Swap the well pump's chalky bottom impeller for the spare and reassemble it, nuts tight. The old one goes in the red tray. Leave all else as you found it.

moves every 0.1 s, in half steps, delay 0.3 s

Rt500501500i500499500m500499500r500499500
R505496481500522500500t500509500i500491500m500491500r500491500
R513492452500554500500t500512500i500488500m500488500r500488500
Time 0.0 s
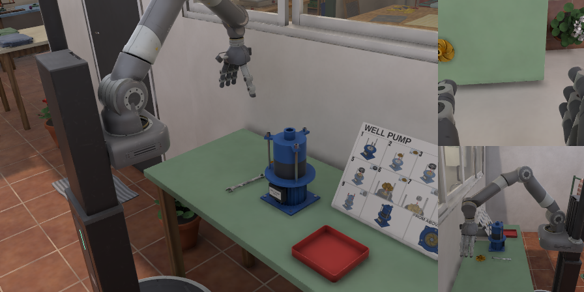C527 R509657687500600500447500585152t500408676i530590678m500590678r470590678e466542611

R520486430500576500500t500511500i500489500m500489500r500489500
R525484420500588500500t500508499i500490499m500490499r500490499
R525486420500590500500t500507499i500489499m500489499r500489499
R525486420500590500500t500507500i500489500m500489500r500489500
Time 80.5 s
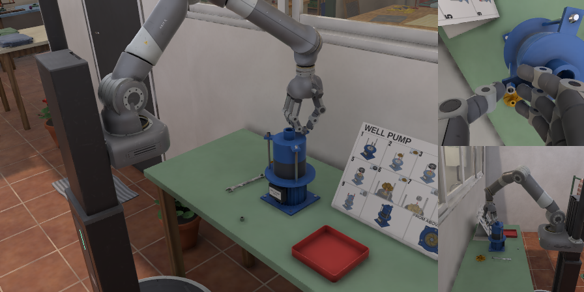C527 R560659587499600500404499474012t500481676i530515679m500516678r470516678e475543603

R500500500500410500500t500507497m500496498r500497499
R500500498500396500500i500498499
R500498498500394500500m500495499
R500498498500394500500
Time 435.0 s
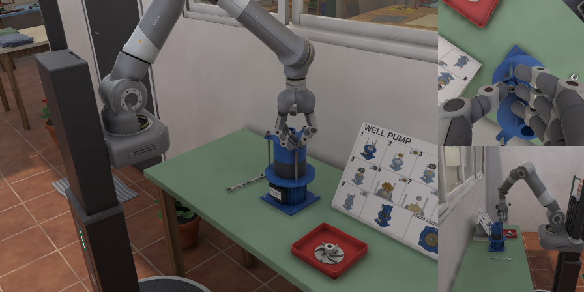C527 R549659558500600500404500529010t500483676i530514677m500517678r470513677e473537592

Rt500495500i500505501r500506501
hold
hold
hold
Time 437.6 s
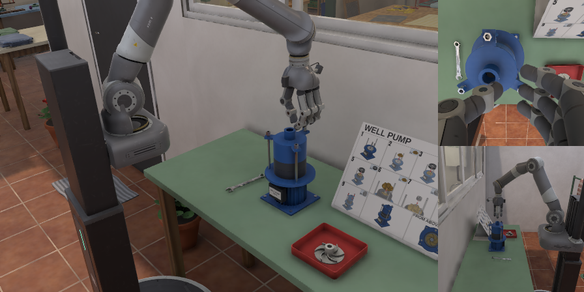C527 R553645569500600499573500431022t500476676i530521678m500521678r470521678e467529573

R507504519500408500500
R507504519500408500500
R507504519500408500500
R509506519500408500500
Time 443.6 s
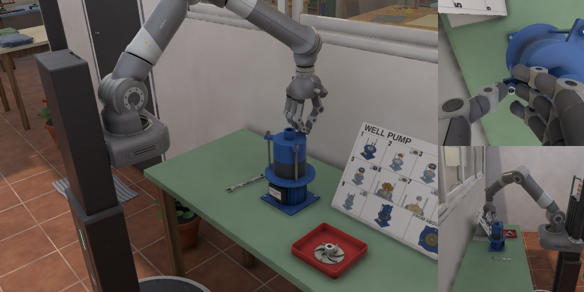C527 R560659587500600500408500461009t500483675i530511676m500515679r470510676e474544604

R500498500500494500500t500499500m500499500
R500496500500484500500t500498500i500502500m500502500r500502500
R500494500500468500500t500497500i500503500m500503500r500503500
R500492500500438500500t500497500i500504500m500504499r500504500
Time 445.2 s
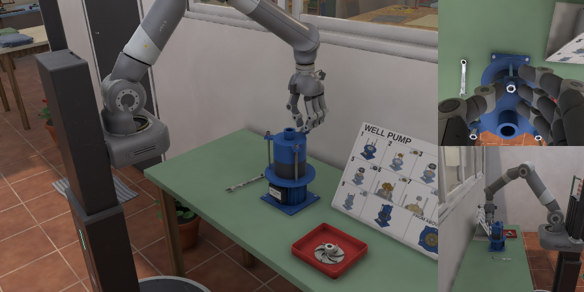C527 R560658587500600500579499438018t500479676i530519678m500519678r470520678e476537584

R500500500500396502500
R500500500500396500500
R498500500500396500500
R498500500500396500500
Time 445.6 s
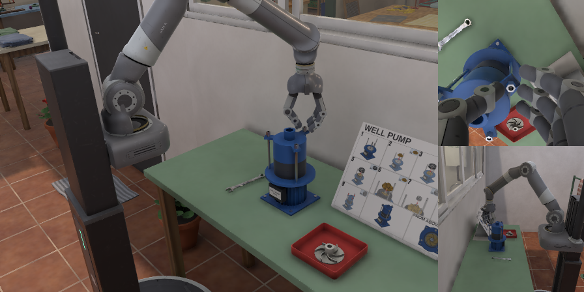C527 R560657587500600500597500523017t500478676i530519678m500519678r470520678e477536578

R500500498500398500500
R500500498500398500500
R500500500500396500500
R500500500500396500500
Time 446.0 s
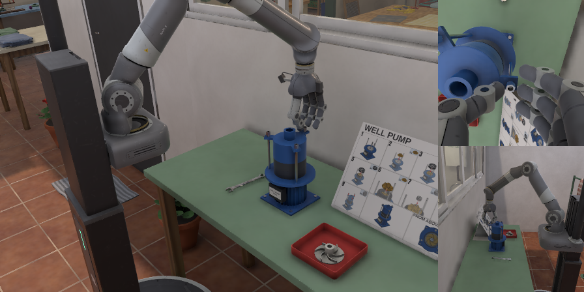C527 R560657587501600500552500586017t500478676i530519678m500519678r470520678e477536571

R500500500500396502500
R500502500498396500500
R502506500500396500500
R500508500500396500500
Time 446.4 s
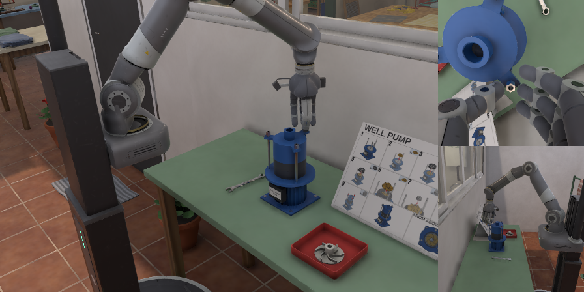C527 R560657587500600500484500599017t500478676i530520678m500519678r470520678e479536565

R500508500500404500500
R500506500500440500500
hold
R500500500500498500500
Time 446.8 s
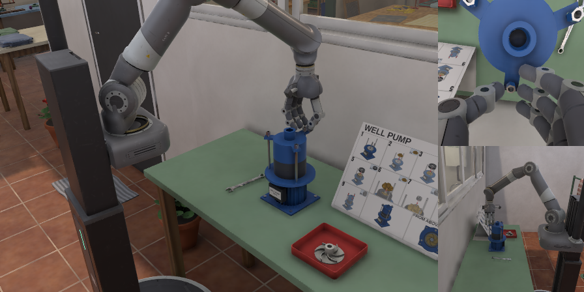C527 R560659587500600500419500559017t500478676i530520678m500519678r470520678e480538560

R500498500
Rt500503500i500496500m500497500r500497500
R500500500500502500500t500504500m500496500r500496500
R500500500500506500500i500496500r500496500
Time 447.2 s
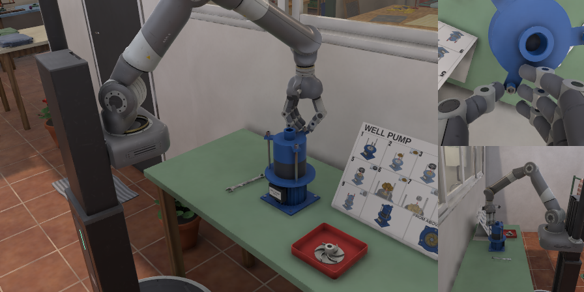C527 R560659587500600500414500552017t500478676i530520678m500519678r470520678e481538559

R500500500500514500500t500504500i500495500m500496500r500496500
R500500500500526500500t500499500i500501500m500501500r500501500
R500500500500556500500t500502499i500500499m500499500r500500499
R500500500500588500500t500505498i500499499m500498499r500499499
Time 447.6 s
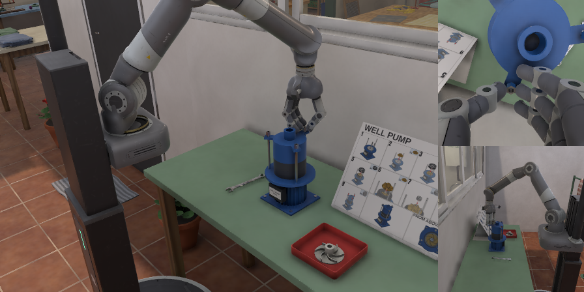C527 R560659587500600500417500556011t500482676i530515678m500516678r470516678e481538560

R498500500500602500500t500507497i500497499m500496498r500497499
R498500500500604500500t500506498
R498500502500606500500
R498498502500606500500m500495499
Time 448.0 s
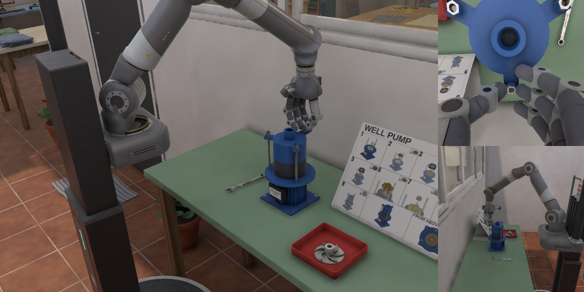C527 R560659586500600500472500596011t500483675i530513677m500517678r470514677e480537564

R500498502500604500500
R500500502500604500500
R500500502500604500500t500506498r500499500
R500500502500604500500i500499500
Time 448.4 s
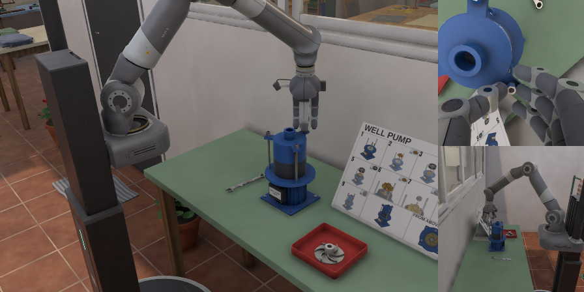C527 R560659586500600500541500591011t500483675i530512677m500517678r470513677e479537570

R500500502500604498500
R500500502500606498500m500495498
R500500502500606500500
R502500500500604500500
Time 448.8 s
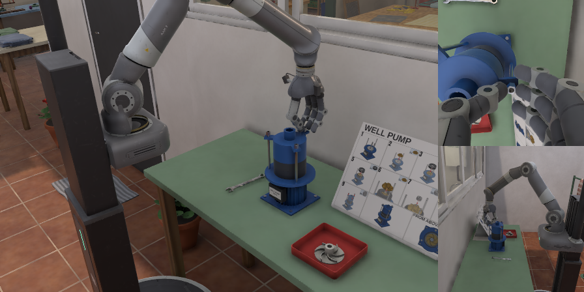C527 R560659587500600500594500534010t500483675i530512677m500517678r470512677e478536576

R502500500500604500500m500494498
R500500500500604500500
R502500500500604500500
R502500500500604500500
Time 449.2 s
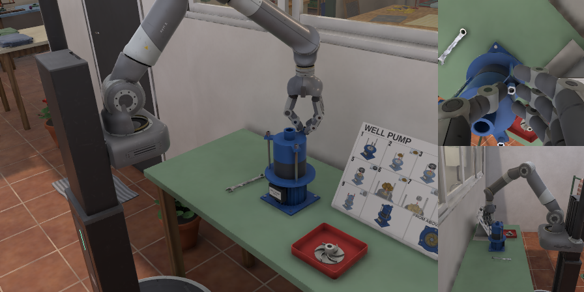C527 R560659587500600500590500455010t500483675i530512677m500517678r470512677e477537583

R500500500500604498500
R500500500500604498500
R500500500500606500500
R500500500500604502500e498510531
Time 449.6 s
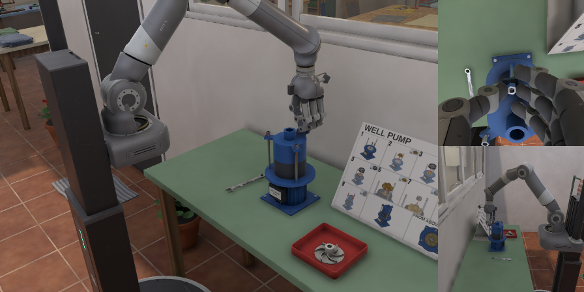C527 R560659587500600500521500402010t500484675i530512677m500517678r470512677e476538590

R500502498500604500500m500493497
R500500498500604500500
R498500500500604500500m500493498
R500500500498598500500
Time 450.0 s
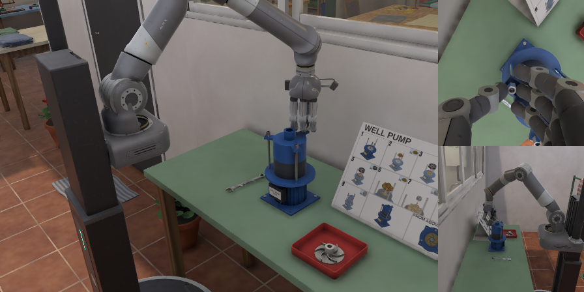C527 R560659587500600500452500412010t500484675i530512677m500517678r470512676e475541597

R498500500498560500500
R498500500500520500500
hold
hold
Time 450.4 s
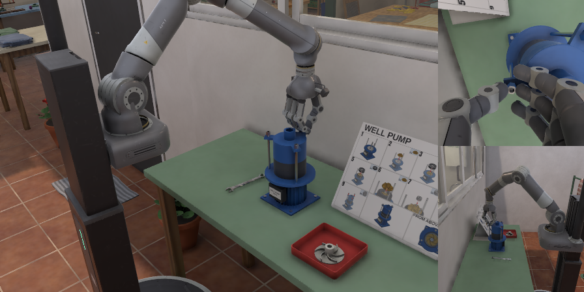C527 R560659587500600500408500461010t500484675i530512677m500517678r470512677e474544605

R498500500500496500500t500504499m500495498
R500500500500494500500t500501500m500498500
R500498500500484500500t500499500i500501500m500501500r500501500
R498496500500468500500t500498500i500503500m500502500r500503500
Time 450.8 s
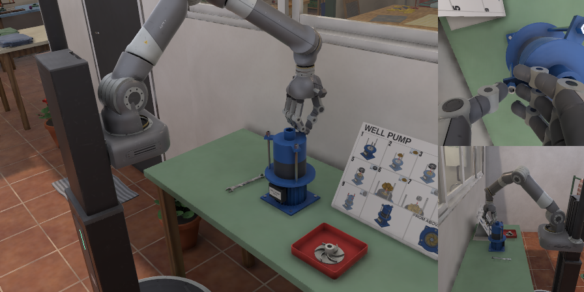C527 R560659587500600500408500461010t500484675i530512677m500517678r470512677e474544605

R498492500500438500500t500497500i500504500m500503500r500504500
R500490498500412500500
R502494498500400500500i500504501r500503501
R502498500500398500500t500498500i500504501r500503501
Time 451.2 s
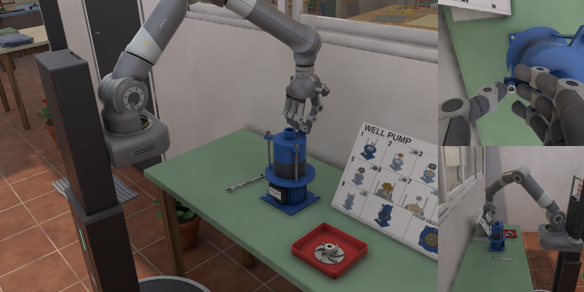C527 R560658587500600500428500430014t500481675i530514677m500519679r470515676e474542602

R500498502500398500500m500500499r500503501
R498498500500398500500r500504501
R500500498500398500500
R500500500500398500500
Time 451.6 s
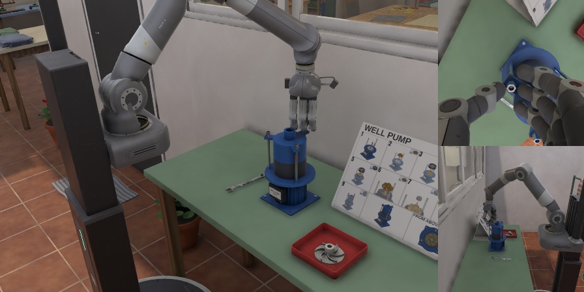C527 R560657587500600500498500400017t500479676i530518677m500520678r470517677e475539594

R500500500500398500500t500499500i500501500
R500500500500398500500
R500500500500398500500
R500498500500398500500
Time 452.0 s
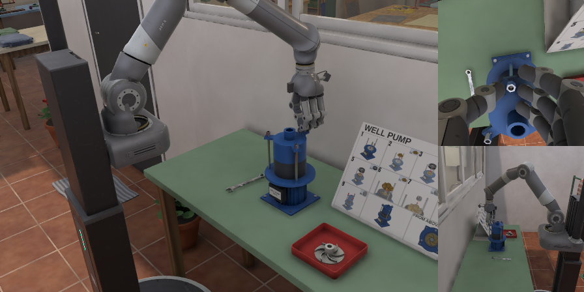C527 R560657587500600500562500422018t500479676i530518678m500520678r470519678e476537586

R500498500500398500500
R500500500500398500500
R500500500500400502500
R500500500500398502500
